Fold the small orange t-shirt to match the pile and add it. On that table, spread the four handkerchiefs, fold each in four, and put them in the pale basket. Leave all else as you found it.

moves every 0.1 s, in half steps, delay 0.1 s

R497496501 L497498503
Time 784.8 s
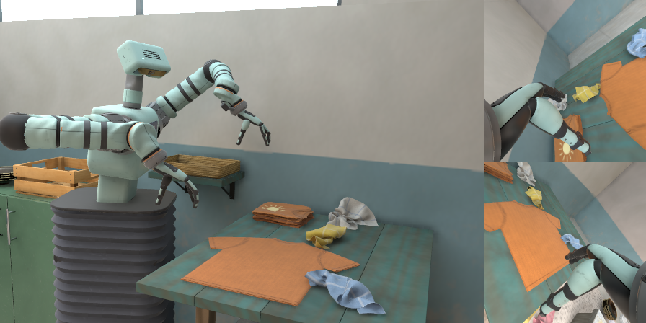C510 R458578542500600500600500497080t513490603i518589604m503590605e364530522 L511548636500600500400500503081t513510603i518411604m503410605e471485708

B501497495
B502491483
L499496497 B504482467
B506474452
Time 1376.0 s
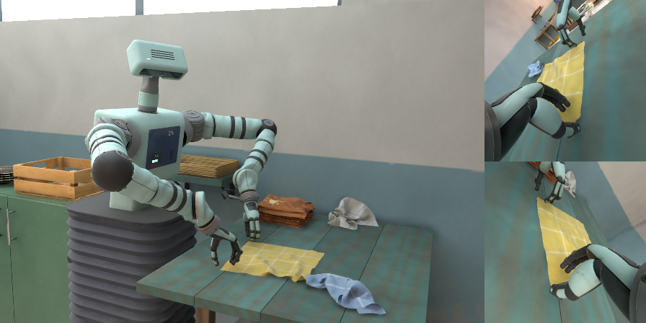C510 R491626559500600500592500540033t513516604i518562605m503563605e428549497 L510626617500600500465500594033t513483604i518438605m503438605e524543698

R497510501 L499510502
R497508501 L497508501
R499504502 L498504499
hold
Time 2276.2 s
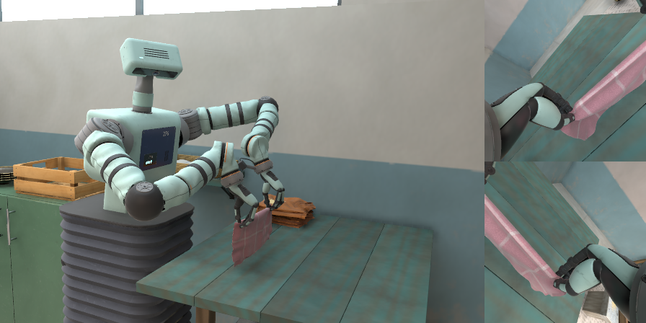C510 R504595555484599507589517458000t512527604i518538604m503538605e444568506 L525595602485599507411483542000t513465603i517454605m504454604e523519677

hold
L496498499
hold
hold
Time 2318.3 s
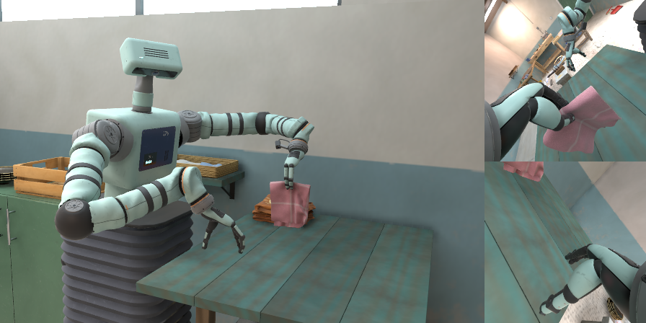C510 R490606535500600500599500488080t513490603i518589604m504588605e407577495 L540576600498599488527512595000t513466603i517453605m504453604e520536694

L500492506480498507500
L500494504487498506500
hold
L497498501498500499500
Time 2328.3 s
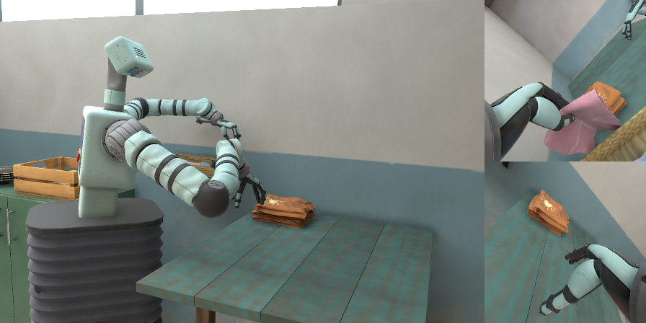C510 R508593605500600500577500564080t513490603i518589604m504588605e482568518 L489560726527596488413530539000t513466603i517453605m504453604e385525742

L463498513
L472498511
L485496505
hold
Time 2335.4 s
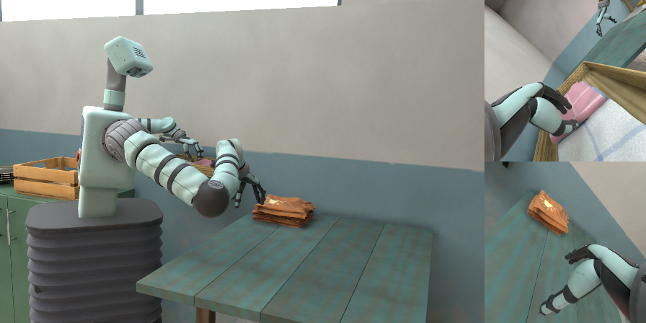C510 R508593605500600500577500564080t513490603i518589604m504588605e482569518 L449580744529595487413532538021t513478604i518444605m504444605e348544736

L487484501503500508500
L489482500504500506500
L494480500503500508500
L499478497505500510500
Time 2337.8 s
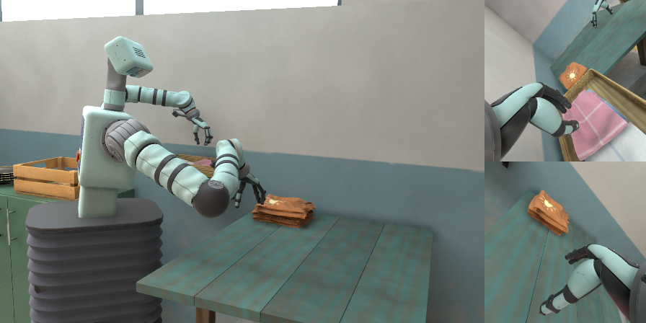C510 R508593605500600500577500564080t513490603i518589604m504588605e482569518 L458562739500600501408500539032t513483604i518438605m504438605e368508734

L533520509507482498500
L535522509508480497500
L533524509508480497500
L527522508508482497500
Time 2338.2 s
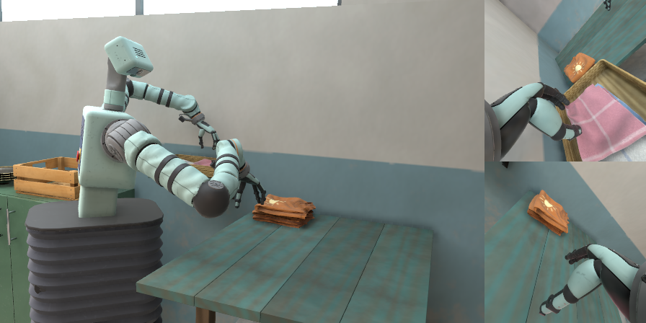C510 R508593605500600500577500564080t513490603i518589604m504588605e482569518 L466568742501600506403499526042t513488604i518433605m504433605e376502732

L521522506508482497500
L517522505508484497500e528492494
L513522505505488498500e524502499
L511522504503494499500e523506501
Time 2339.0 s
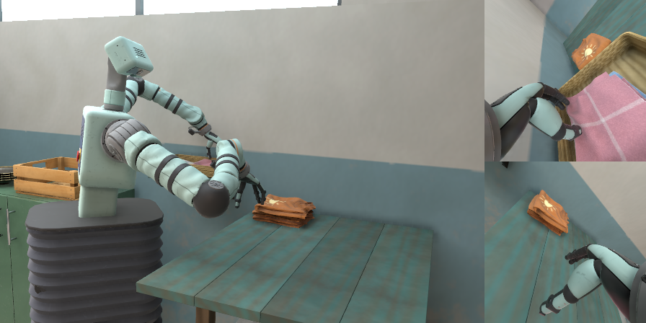C510 R508593605500600500577500564080t513490603i518589604m504588605e482569518 L473579745501599512401500512043t513488604i518433605m504433605e386502731

L500514500
L498514499
L498512499
L498510499
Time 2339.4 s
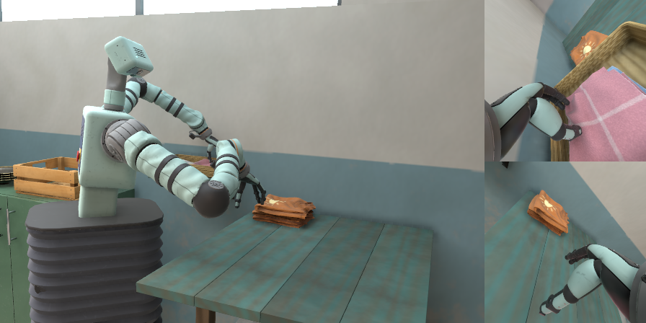C510 R508593605500600500577500564080t513490603i518589604m504588605e482569518 L474583745501599512401500512043t513488604i518433605m504433605e388503731

L498508499
L496508499
L499508497
L499504497
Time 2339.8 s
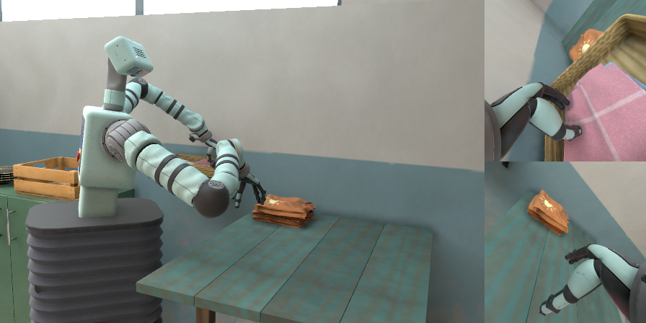C510 R508593605500600500577500564080t513490603i518589604m504588605e482569518 L474586745501599512401500512043t513488604i518433605m504433605e389504731

L496500499
L496498499
hold
L499498497
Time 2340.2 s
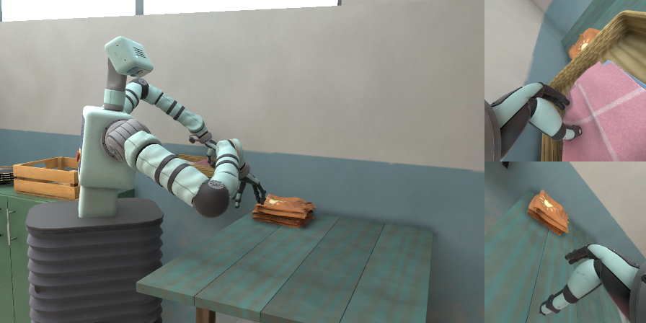C510 R508593605500600500577500564080t513490603i518589604m504588605e482569518 L473587745501599512401500512042t513488604i518433605m504433605e389505731

hold
hold
hold
L498492499
L498490499
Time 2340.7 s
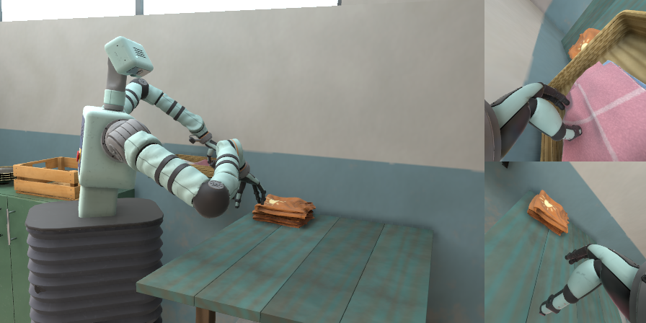C510 R508593605500600500577500564080t513490603i518589604m504588605e482569518 L474587745501599512401500512042t513488604i518433605m504433605e389505731

L497486497
L497480497
L497476497
L497476497
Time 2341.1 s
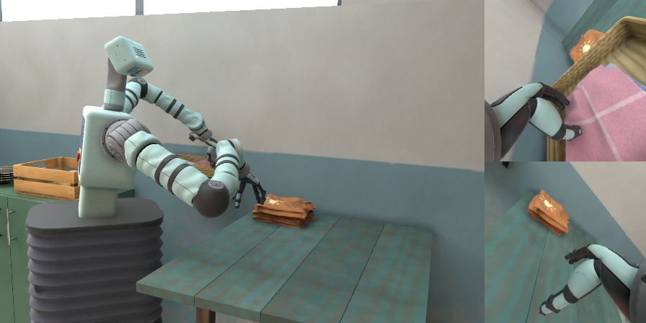C510 R508593605500600500577500564080t513490603i518589604m504588605e482569518 L473583745501599512401500512042t513488604i518433605m504433605e388503731

L500472496500504500500
L498470493497506501500
L501466487497508503500
L503462482496512505500
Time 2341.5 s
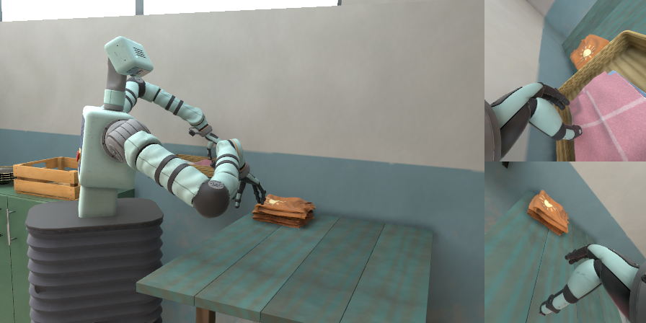C510 R508593605500600500577500564080t513490603i518589604m504588605e482569518 L474577744501599510401499516042t513488604i518433605m504433605e386503731

L504462478496512505500
L506462474496512505500
L506464472496512505500
L506468472496512505500
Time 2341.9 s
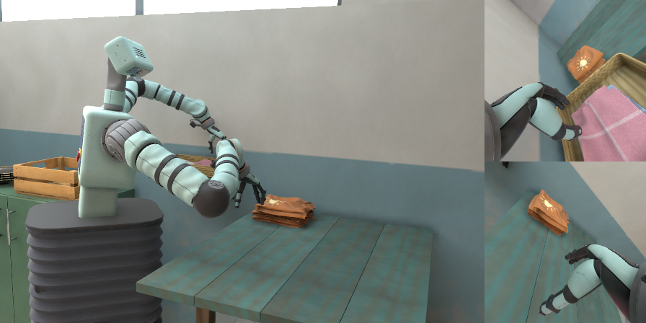C510 R508593605500600500577500564080t513490603i518589604m504588605e482569518 L475570739497600507403496526042t513488604i518433605m504433605e386502731

L509468471497512507500e517498496
L510470468497512507500
L511472466496512505500
L511474466498512506500e524500494
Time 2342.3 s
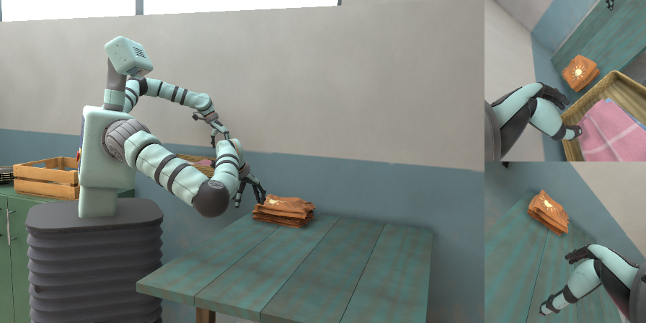C510 R508593605500600500577500564080t513490603i518589604m504588605e482569518 L478564732493600505407492535042t513488604i518433605m504433605e389501729

L512478470498510506500
L509486478497508503500
L502490488
hold
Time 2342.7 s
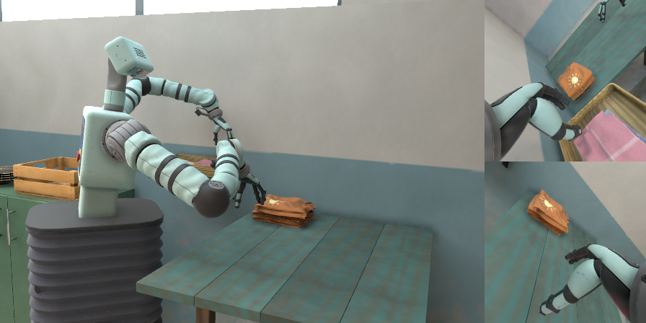C510 R508593605500600500577500564080t513490603i518589604m504588605e482569518 L480561727491599504409490541042t513488604i518433605m504433605e392501728

hold
hold
L504492489500498500500t500503500i500497500m500498500e509502499
L513484477500496500500t500508500i500492500m500492500e516502498
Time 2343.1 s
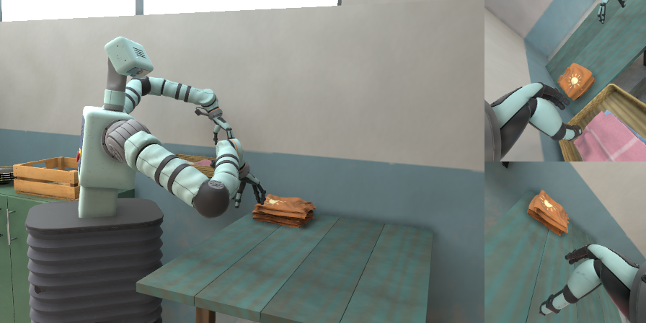C510 R508593605500600500577500564080t513490603i518589604m504588605e482569518 L480560726491599504409490540044t513489604i518433605m504433605e393501728

L519476467500494500500t500513500i500487500m500487500e521494491
L525472458501494498500t500516500i500484500m500484500e521492489
L524470454501494498500t500515499i500486499m500485500e520492488
L523472453499492497500
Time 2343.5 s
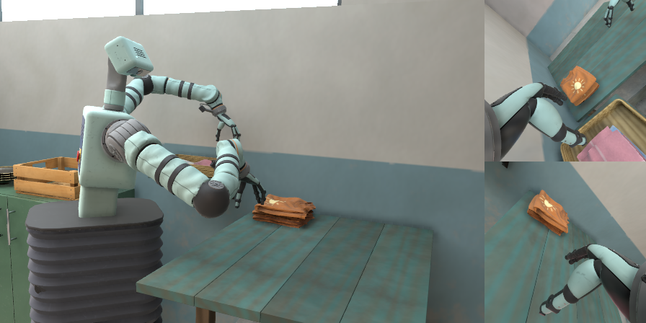C510 R508593605500600500577500564080t513490603i518589604m504588605e482568518 L486555718491600504407490536079t512506604i518414605m504415606e396499726

L521472452499492497500i499497499
L519474452499494497500e518494488
L517476451498494495500e516496491
L515476450498494495500e513490488
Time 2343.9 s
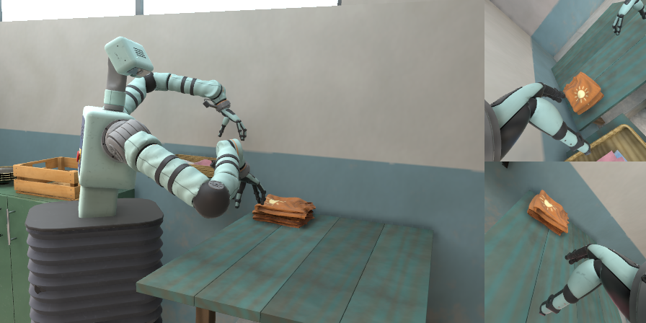C510 R508593605500600500577500564080t513490603i518589604m504588605e482569518 L491550708493600502405493530081t512510603i517411604m504411606e400497723

L514476448498496493500e515492489
L512478447498496493500e513494488
L510478446498494495500e514492486
L510480446498494495500e517504494
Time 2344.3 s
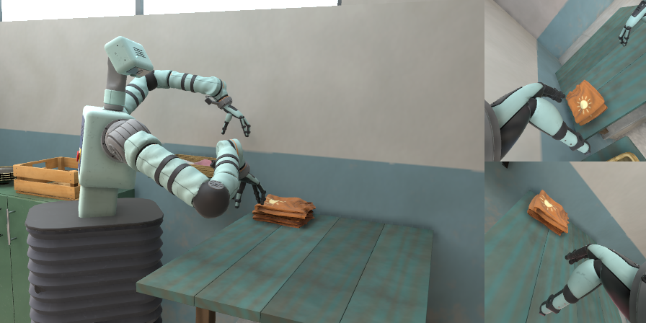C510 R508593605500600500577500564080t513490603i518589604m504588605e482569518 L494545696497600501404497527081t512510603i517411604m504411606e402494720

L509482456498496495500e516516504
L503490469e514520508
L499494485499498497500e509514505
L498496495
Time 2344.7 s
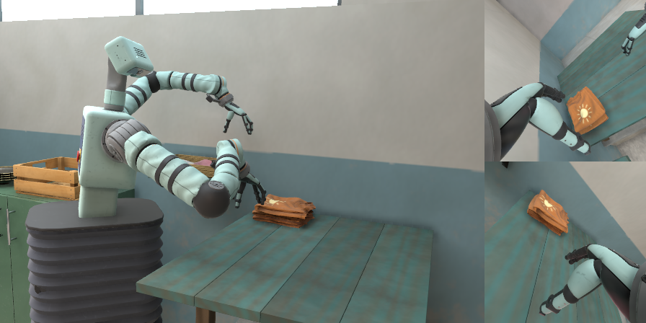C510 R508593605500600500577500564080t513490603i518589604m504588605e482569518 L496543689500600500403500524081t512510603i517411604m504411606e405497721

L496496499
hold
hold
hold
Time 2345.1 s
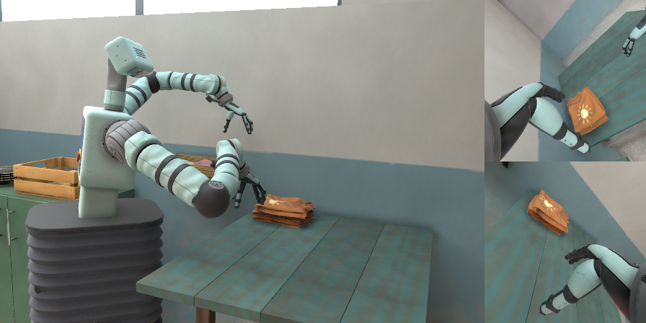C510 R508593605500600500577500564080t513490603i518589604m504588605e482569518 L496543688500600500403500524081t512510603i517411604m504411606e405497721

hold
hold
hold
hold
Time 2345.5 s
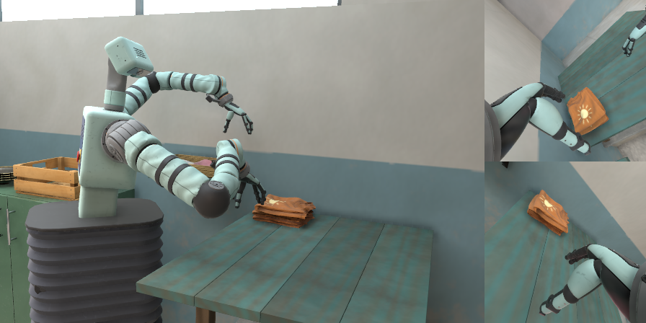C510 R508593605500600500577500564080t513490603i518589604m504588605e482569518 L496543688500600500403500524081t512510603i517411604m504411606e405497721

hold
hold
hold
hold
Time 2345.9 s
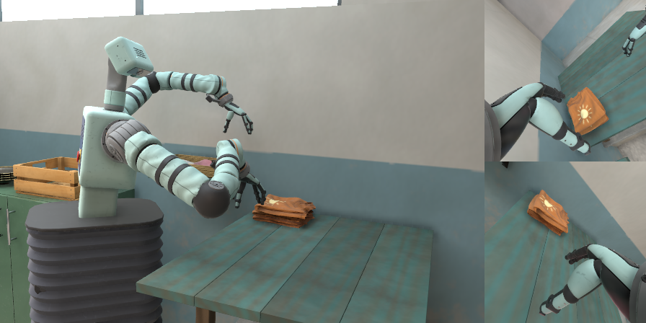C510 R508593605500600500577500564080t513490603i518589604m504588605e482569518 L496543688500600500403500524081t512510603i517411604m504411606e405497721

done
